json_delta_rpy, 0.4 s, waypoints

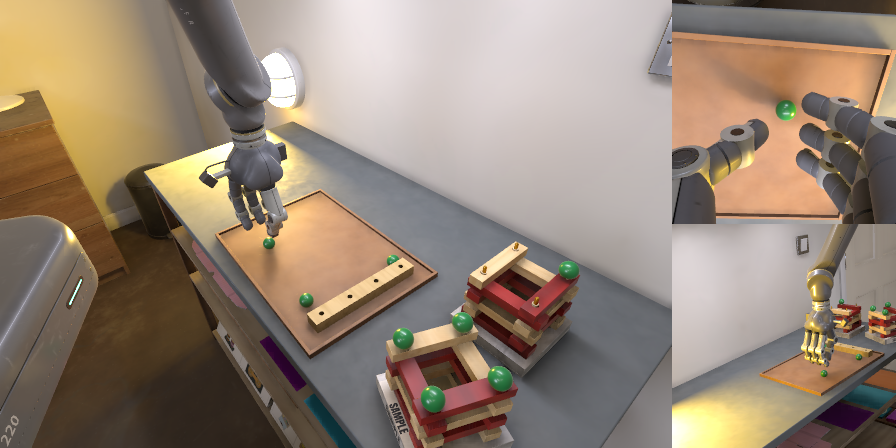R 324 455 79, -2 3 -100, -43 90 3, 28, tips 0 -27 176, 30 24 178, 0 25 178, -30 24 178. Base. Camera 366 -195 531, 12 79 -60, 98 -20 -6

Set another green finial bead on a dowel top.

{"arm": {"position": {"x": -3.0, "y": 3.1, "z": -48.1}, "rotation": {"roll": 0.3, "pitch": 0.1, "yaw": 0.1}, "thumb": {"thumb_x": 0.0, "thumb_y": 0.4, "thumb_z": -0.1}, "index": {"index_x": 0.0, "index_y": 0.3, "index_z": 0.1}, "middle": {"middle_x": 0.0, "middle_y": -0.3, "middle_z": -0.1}, "ring": {"ring_x": 0.0, "ring_y": -0.2, "ring_z": 0.1}}}
